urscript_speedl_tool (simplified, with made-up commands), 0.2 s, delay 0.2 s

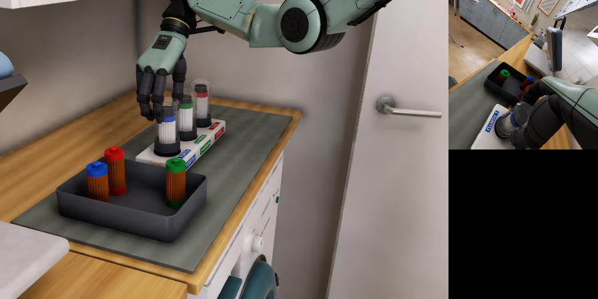R -115 324 939, 0 100 0, -43 0 -90, 62, tips 19 15 148, 30 96 150, 8 97 150, -13 48 80. Camera 474, 2 41 91, 100 -4 0

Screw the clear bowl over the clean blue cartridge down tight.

speedl(in_tool([0.000, 0.000, 0.000, 0.00, 0.00, 0.00]), a=5)
rq_move(130)
set_thumb([0.000, 0.021, 0.000])
set_index([0.000, -0.018, 0.000])
set_middle([-0.001, -0.019, 0.000])
set_ring([0.000, 0.000, 0.000])
